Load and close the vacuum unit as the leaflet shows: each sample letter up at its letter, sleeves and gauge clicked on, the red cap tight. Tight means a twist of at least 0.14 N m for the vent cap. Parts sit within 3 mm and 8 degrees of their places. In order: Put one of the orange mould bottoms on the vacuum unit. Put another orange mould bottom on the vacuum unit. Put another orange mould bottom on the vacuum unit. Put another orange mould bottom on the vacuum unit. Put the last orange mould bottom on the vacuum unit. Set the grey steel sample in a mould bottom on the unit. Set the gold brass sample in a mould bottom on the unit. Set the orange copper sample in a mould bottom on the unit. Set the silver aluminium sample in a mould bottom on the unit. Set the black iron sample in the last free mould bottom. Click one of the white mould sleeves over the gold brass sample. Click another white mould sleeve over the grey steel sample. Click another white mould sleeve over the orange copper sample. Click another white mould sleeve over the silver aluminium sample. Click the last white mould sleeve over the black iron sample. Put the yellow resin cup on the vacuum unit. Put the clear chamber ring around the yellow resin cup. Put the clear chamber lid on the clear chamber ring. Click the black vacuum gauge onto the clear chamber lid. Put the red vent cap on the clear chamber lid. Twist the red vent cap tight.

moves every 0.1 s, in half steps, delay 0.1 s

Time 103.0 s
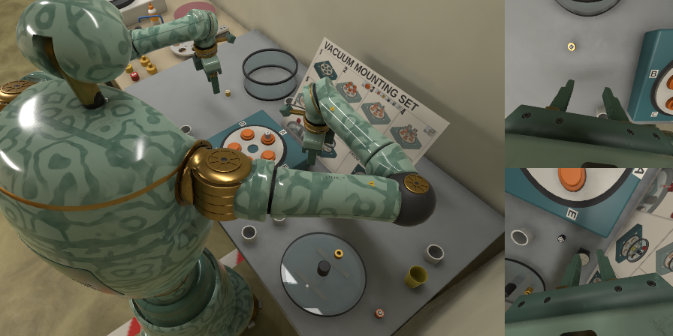C555 R532688389500600500530500595029e559631322 L460688465501600500534500406054e388644455

B494510480
B489517465
B486523452
B483528441
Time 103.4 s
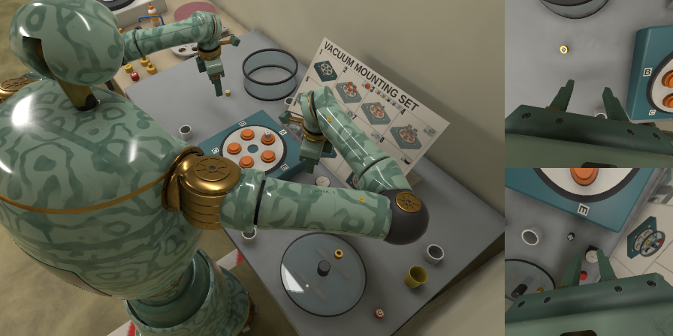C555 R529688380500600500537500593029e554631314 L463688461501600500527499404054e391644456

B481532433
B479535427
B479536425
B479536426
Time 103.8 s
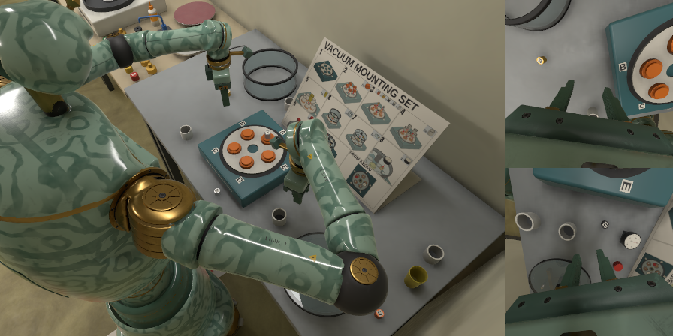C555 R519688356500600501555500583029e531631288 L471688449500600500508500400054e398644459

B480534430
B482530437
B485525447
B488520459
